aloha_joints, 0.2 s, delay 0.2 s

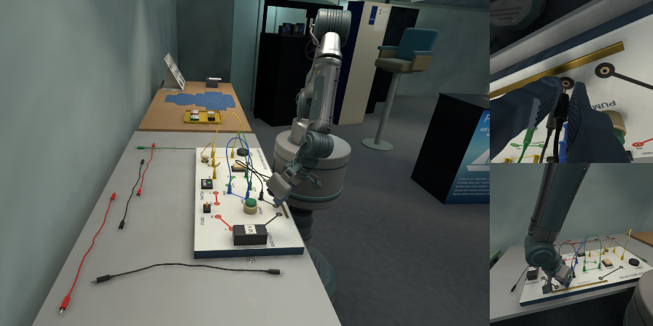R joints -93 35 117 -33 40 143, 96 448 64, 36 -11 -93, 38 93 3, 12. Torso joints 192. Base. Camera 56 1347 629, 17 -88 -44, -97 -22 7
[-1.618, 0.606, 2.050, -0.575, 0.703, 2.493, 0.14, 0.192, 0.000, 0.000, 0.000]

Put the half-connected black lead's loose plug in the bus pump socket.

[-1.618, 0.615, 2.051, -0.581, 0.695, 2.502, 0.10, 0.192, 0.000, 0.000, 0.000]
